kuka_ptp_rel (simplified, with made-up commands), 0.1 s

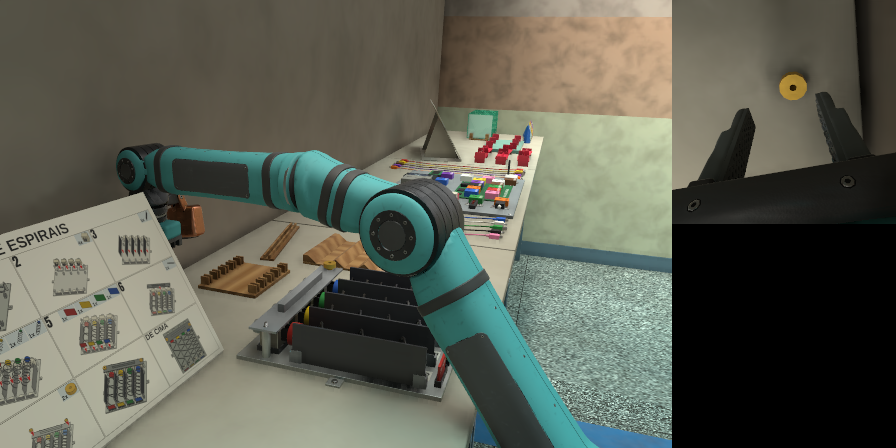R joints 25 31 61 0 87 78, 876 -387 911, -1 0 -100, 97 -24 -1, 52. Base. Camera 383 656 1348, 12 -95 -27, -99 -13 2

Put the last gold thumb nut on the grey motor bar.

PTP_REL {A1 -0.02, A2 0.05, A3 -0.10, A4 0.00, A5 0.05, A6 0.01}
